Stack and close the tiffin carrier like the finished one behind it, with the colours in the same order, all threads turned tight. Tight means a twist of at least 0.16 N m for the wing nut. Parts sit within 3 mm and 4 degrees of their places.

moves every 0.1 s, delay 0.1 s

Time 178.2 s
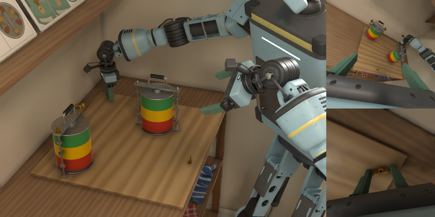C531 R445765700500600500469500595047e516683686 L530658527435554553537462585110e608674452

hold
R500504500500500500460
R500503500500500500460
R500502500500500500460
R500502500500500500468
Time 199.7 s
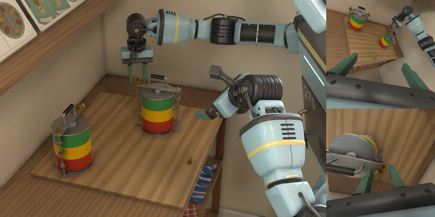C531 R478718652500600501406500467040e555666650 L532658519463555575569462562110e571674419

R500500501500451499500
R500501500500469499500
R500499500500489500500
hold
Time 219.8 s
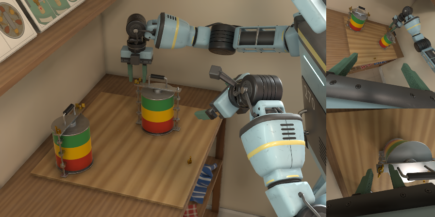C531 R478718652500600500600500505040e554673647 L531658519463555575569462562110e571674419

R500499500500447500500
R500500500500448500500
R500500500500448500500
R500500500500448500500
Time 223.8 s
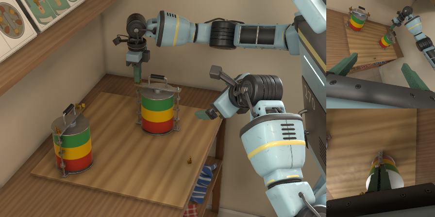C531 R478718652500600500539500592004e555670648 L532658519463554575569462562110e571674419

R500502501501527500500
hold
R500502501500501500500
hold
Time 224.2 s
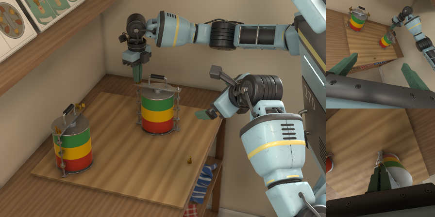C531 R478718652500600500560500580004e555670648 L532658519463554575569462562110e571674419

R500502501500503500500
R500502501500519500500
R500502501500533500500
R500502501500525500500
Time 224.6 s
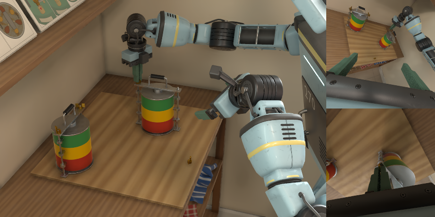C531 R478718652500600500578500562004e555671648 L532658519463554575569462562110e571674419

hold
hold
R500502501500500500500
hold
R500502501500503500500e500505498
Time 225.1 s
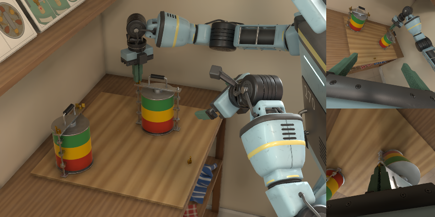C531 R478718652500600500583500555004e555671648 L532658519463554575569462562110e571674419

R500502501500519500500
R500502501500533500500
R500502501500525500500
R500502501500510500500
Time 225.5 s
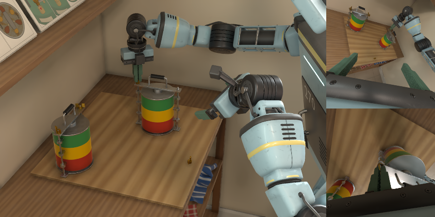C531 R478718652500600500597500525004e554673647 L532658519462554575569462562110e571674419

hold
hold
R500502501500519500500
R500502501500535500500
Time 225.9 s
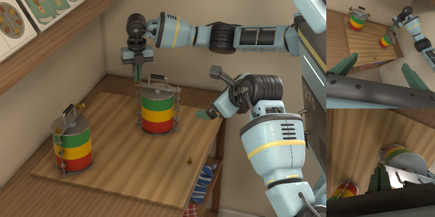C531 R478718652500600500599500512004e554673647 L532658519463554575569462562110e571674419

R500502501500526500500
hold
hold
hold
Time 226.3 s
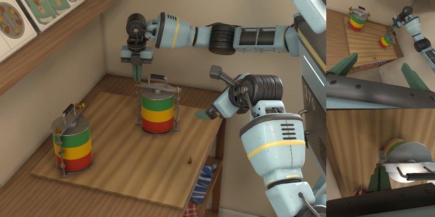C531 R478718652500600500599500489004e554673646 L532658519463554575569462562110e571674419

R501502501500519500500
R501502501500536500500
R501502501500526500500
R501502501500509500500
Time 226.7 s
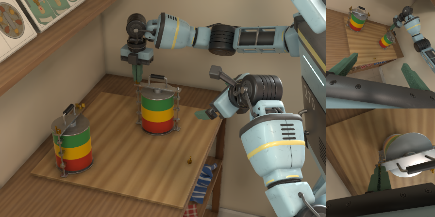C531 R478718652500600500590501457004e554674646 L531658519463554575569462562110e571674419

hold
hold
R501502501500512499500
R501503500500521499500
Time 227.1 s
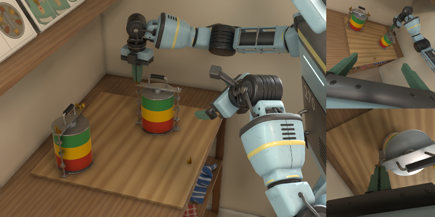C531 R478718652500600500586500449004e554674646 L532658519463554575569462562110e571674419

R501503500500515500500
R501503501500506500500
hold
hold
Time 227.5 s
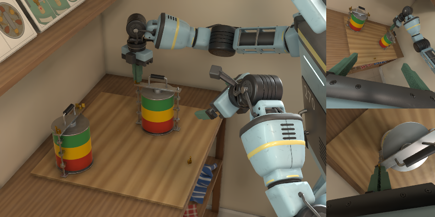C531 R478718652500600500578501437004e554674646 L532658519463554575569462562110e571674419

R501503500500519500500
R501503500500535500500
R501503500500526500500
hold
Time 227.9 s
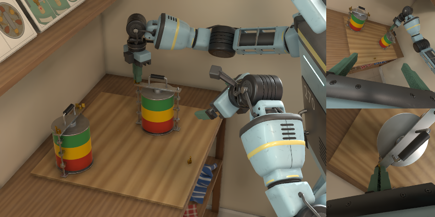C531 R478718652499600501553501415004e554675645 L532658519463555575569462562110e571674419

hold
hold
R501503500499519500500
R501503500499535500500
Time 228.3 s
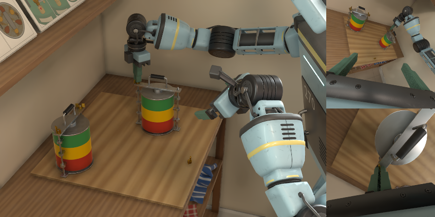C531 R478718652499600500542501409004e554675645 L532658519463555575569462562110e571674419

R501503500500526499500
R501503500500510499500
hold
hold
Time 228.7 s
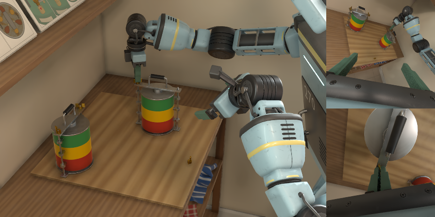C531 R478718652500600500519500402004e554675645 L532658519463554575569462562110e571674419

R501503500500499500536
hold
hold
hold
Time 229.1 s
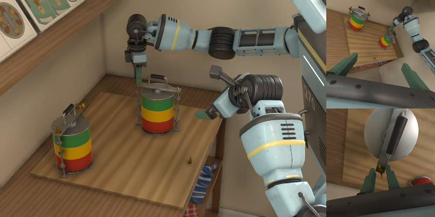C531 R478719652500600500520500402040e554676645 L532658520463555575569462562110e571674419

hold
hold
R500500500500497500500
R500500500500478500500
R500500500500458499500
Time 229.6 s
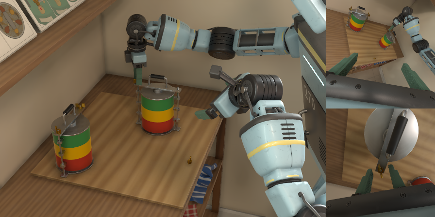C531 R478719652500600500526500403040e554676645 L532658519462554575569462562110e571674419

R500500500500450499500
R500500501500448500500e500499501
R500500501500448500500
R500501500500448500500
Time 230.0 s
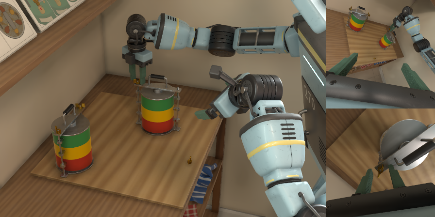C531 R478718652500600500585500447040e554674646 L532658519463554575569462562110e571674419

R500500500500448500500
R500500500500447500500
R499500500500447500500
R500500500500448500500
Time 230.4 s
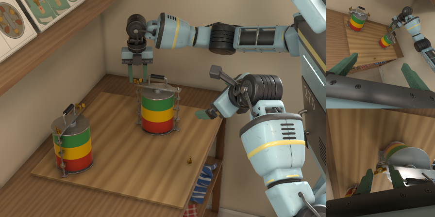C531 R478719652500600500597500524040e554672647 L532658519463554575569462562110e571674419

R500500500500448500500
R500500500500448500500
R500500500500448500500
R500500500501448500500
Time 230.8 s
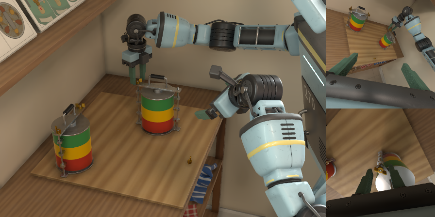C531 R478719652500600500552500586040e555671648 L532658519463555575569462562110e571674419

R500500500500448500500
R500500500500448500500
R500500501500448500500
R500500500500451500500
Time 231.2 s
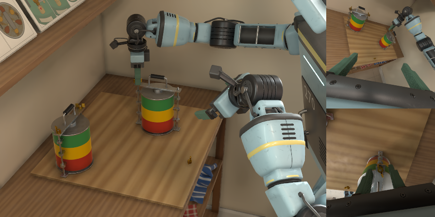C531 R478719652500600500476500597040e555669649 L532658519463555575569462562110e571674419

R500500500500470500500
R500500500500489500500
hold
hold
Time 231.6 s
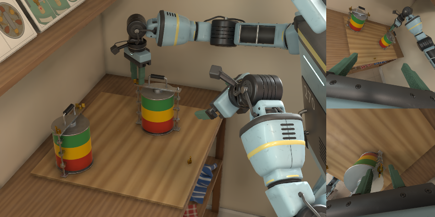C531 R478718652500600500442500581040e555668650 L532658519463555575569462562110e571674419

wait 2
R500501499
hold
R500501500
hold
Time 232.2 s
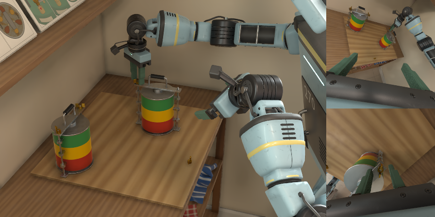C531 R478719652500600500442500582040e555669650 L532658519463555575569462562110e571674419

hold
hold
R500500500500500500461
hold
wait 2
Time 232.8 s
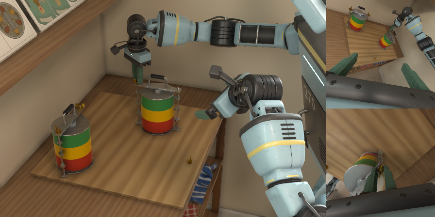C531 R478719652500600500442500582014e555669650 L532658519463555575569462562110e571674419

hold
hold
R499500500500512500500
R499499500500532500500
R499499500500545500500e498505496
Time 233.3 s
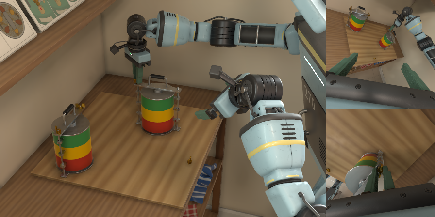C531 R478719652500600500462500592014e555669649 L532658519463555575569462562110e571674419

R499499500500550500500
R499499500500540500500
R499499500500519500500
hold
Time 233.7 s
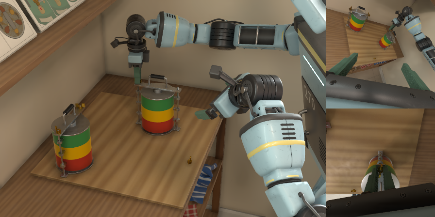C531 R478719652501600500514500599014e554670648 L532658519462554575569462562110e571674419

hold
R499499500500520501500
R499499500500536501500
R499499500500526501500
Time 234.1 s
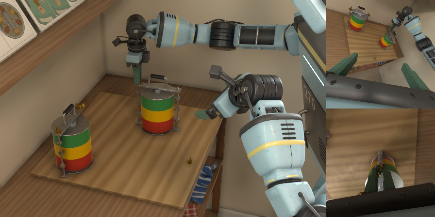C531 R478719652500600500540500592014e555671648 L532658519463554575569462562110e571674419

R499499500500510500500
R499499500500502500500
hold
R499499500501503501500
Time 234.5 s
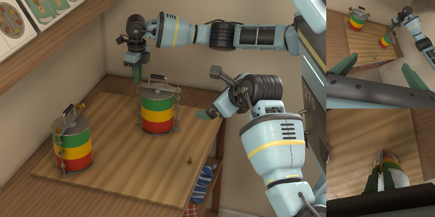C531 R478719652501600500548500588014e554671648 L532658519463555575569462562110e571674419

R499499500501519501500
R499499500500534500500
R499499500500526500500
R500499500
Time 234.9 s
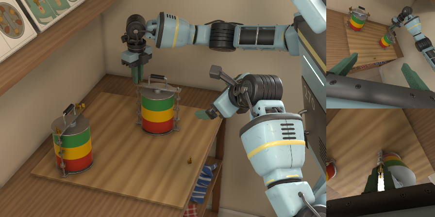C531 R478719652501600500574499567014e554671647 L531658520463555575569462562110e571674419

hold
hold
R500499499500520500500
R500499499500536500500
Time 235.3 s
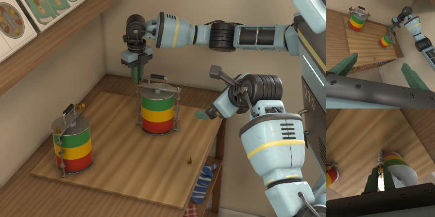C531 R478719652500600501582499558015e554672647 L531658520463555575569462562110e571674419

R500499500500526500500
R500499499500509500500
hold
R501499499499500500500
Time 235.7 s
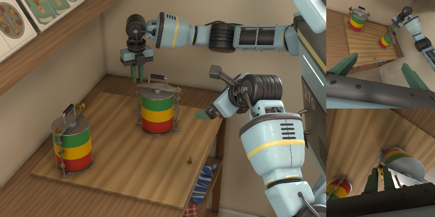C531 R478719652500600501593500537014e554672647 L531658520463555575569462562110e571674419

hold
R501499500500500500500
hold
R501499500500503500500
R501499500500519500500
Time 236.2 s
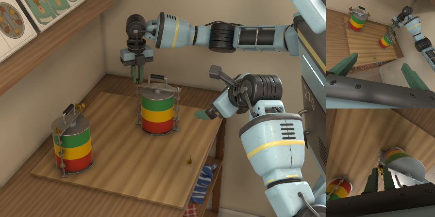C531 R478719652500600500593500536014e554672647 L531658520463555575569462562110e571674419

R501500500500533500500
R500500500500525500500
R500500500500510500500
hold
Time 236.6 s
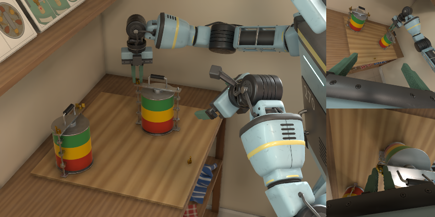C531 R478719652500600500600500504014e554673647 L532658519463555575569462562110e571674419

hold
R501500501500501500526
hold
R500500500
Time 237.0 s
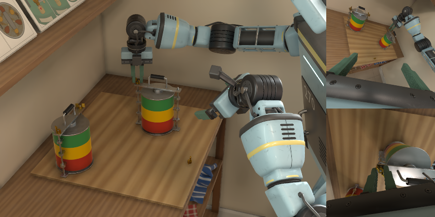C531 R478719652500600500600500503032e555673647 L531658519463555575569462562110e571674419

hold
hold
hold
R500499500500500500461
hold
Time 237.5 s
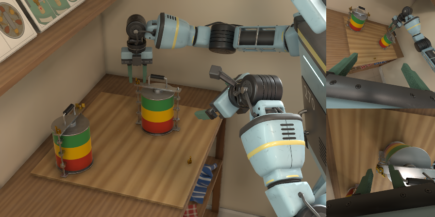C531 R478719652500600500600500502040e554673647 L532658519463555575569462562110e571674419

R500500500
hold
hold
hold
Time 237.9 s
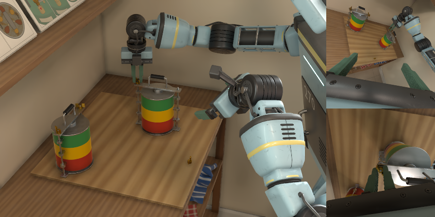C531 R478719652500600500600500503014e554672647 L532658519463555575569462562110e571674419

R500500500500502500500
R500500500499506500500
R500500500499509500500
R500500500500510500500
R500500500500508500500
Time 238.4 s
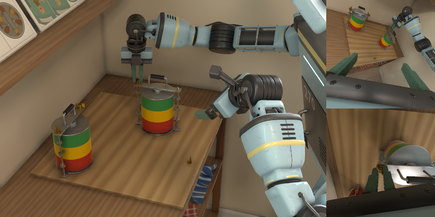C531 R478719652500600500600500494014e554673647 L532658519463555575569462562110e571674419

hold
hold
R500500500500504500500
R500500500500508500500
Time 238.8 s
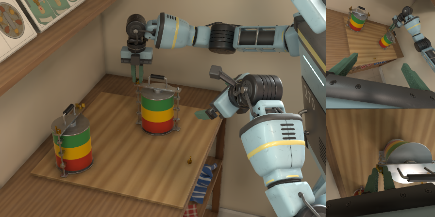C531 R478719652500600500599500489014e554673647 L532658519463555575569462562110e571674419

R500500500500509500500
R500500500500508500500
R500500500500509500500
R500500500500509500500
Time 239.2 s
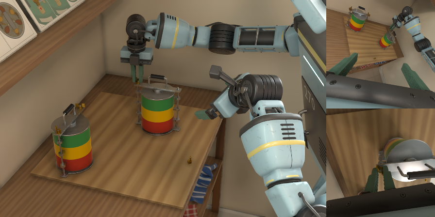C531 R478719652500600500598500479014e554673647 L532658519463555575569462562110e571674419

hold
hold
R500500500500501500525
hold
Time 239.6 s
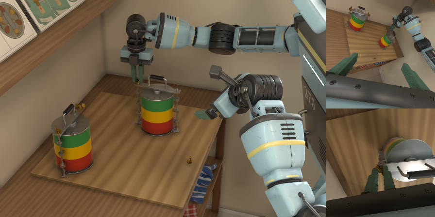C531 R478719652500600500596500473015e554673646 L532658519463555575569462562110e571674419

hold
hold
hold
hold
R500491500500500500507
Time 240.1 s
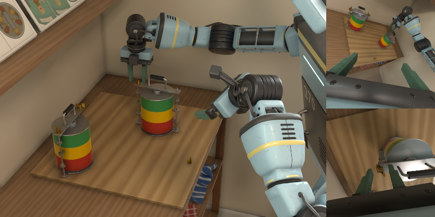C531 R478719652500600500596500472039e554673646 L532658519463555575569462562110e571674419

R500481500
R501474498
R504474495e500495501
R508480487500496500500
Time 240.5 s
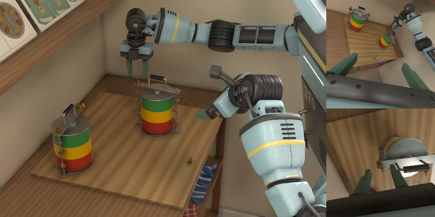C531 R479710651500600500596500472046e554670647 L532658519463555575569462562110e571674419

R513490478500490500500
R519500470500483500500e515507518
R524507464500479500500e518502523
R528517462500477500500e519501522
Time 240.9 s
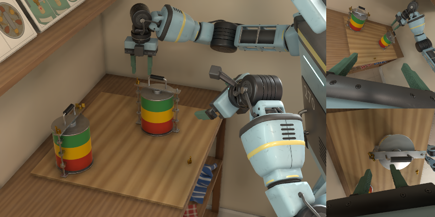C531 R485707640500600501600500491046e559672654 L531659519463555575569462562110e571674419

R529526463499475500500e518504518
R529531465499475499500e515510512
R528534466499475499500
R528534466500475500500
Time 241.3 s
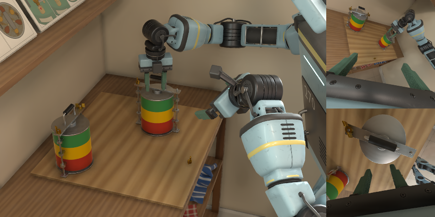C531 R498718625500600500596500527046e566676660 L532659519463555575569462562110e571674419

R528533467500475500500
R528533467500475500500
R527533467500475500500
R527533467500475500500
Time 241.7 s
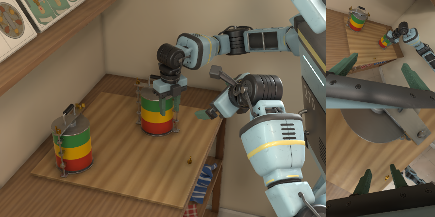C531 R511732610499600501579500561046e570683660 L532658519463555575569462562110e571674419

R527533467500475500500
R528532468500475499500
R527531469500476499500
R523527472500479500500
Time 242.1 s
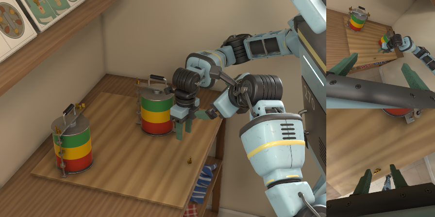C531 R523747596500600500550500586046e570690656 L532658519463555575569462562110e571674419

R519523477500483500500
R514517484500488500500
R509511489499492500500
R505505494499496500500
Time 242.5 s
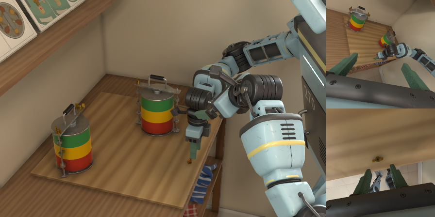C531 R531756587500600500529500596046e571695653 L532658519463555575569462562110e571674419

hold
hold
hold
R494503503500501500500
